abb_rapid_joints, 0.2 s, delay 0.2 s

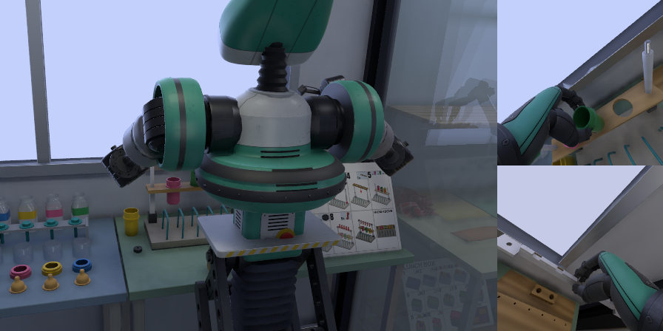R joints 39 51 -12 97 46 -77 15, 577 -384 339, 16 -1 -99, 99 -4 16, 3, tips 16 38 124, 24 55 125, 7 56 125, -10 43 56, -22 41 51. L joints 55 17 -55 88 23 -83 51, 571 24 215, 1 -1 -100, -100 0 -1, 39, tips 16 -18 124, 24 -73 125, 7 -71 125, -10 -42 56, -22 -42 51. Torso joints 355. Base. Camera -945 391 724, 89 -33 -31, -32 -94 6
T_ROB_R: MoveAbsJ [39.3,50.9,-12.5,96.7,45.7,-76.6,15.0], vmax, fine, tool0;
T_ROB_R: g_MoveTo 2.8;
T_ROB_R: Set_thumb [15.9,37.7,124.3];
T_ROB_R: Set_index [24.3,54.9,125.4];
T_ROB_R: Set_middle [6.7,56.0,124.9];
T_ROB_R: Set_ring [-10.4,43.1,56.2];
T_ROB_R: Set_little [-21.9,41.5,51.1];
T_ROB_L: MoveAbsJ [54.6,17.4,-55.2,88.2,22.6,-82.9,51.2], vmax, fine, tool0;
T_ROB_L: g_MoveTo 38.7;
T_ROB_L: Set_thumb [15.7,-18.3,124.3];
T_ROB_L: Set_index [24.2,-72.7,125.1];
T_ROB_L: Set_middle [6.5,-71.3,125.0];
T_ROB_L: Set_ring [-9.8,-42.5,55.9];
T_ROB_L: Set_little [-22.0,-42.1,51.1];
Set_torso [355.3];
Set_base [0.0,0.0,0.0];

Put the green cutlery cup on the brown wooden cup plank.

T_ROB_R: MoveAbsJ [39.3,51.0,-12.5,96.8,45.7,-76.7,15.0], vmax, fine, tool0;
T_ROB_R: g_MoveTo 0.0;
T_ROB_R: Set_thumb [19.2,57.9,116.2];
T_ROB_R: Set_index [21.5,44.3,121.0];
T_ROB_R: Set_middle [6.0,48.7,121.9];
T_ROB_R: Set_ring [-10.5,43.4,56.0];
T_ROB_R: Set_little [-21.4,41.0,51.4];
T_ROB_L: MoveAbsJ [54.0,17.5,-55.4,88.2,22.1,-82.2,51.4], vmax, fine, tool0;
T_ROB_L: g_MoveTo 24.1;
T_ROB_L: Set_thumb [17.6,-39.6,119.5];
T_ROB_L: Set_index [22.8,-62.0,122.9];
T_ROB_L: Set_middle [6.2,-61.9,122.0];
T_ROB_L: Set_ring [-9.9,-42.7,55.6];
T_ROB_L: Set_little [-21.3,-41.2,51.9];
Set_base [0.0,0.1,0.0];
